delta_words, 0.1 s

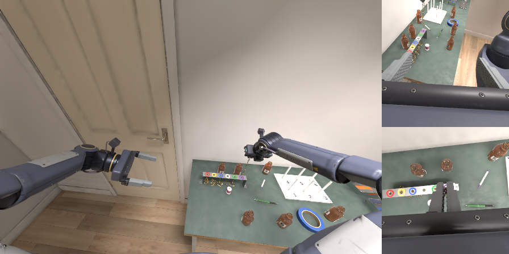R 327 531 480, 7 87 48, 99 -1 -12, 4. L -155 421 309, 91 40 6, 10 -7 -99, 110. Base. Camera 1608, 0 57 82, 100 0 0

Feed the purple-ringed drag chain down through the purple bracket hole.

R close 4 L right 0 B500500500
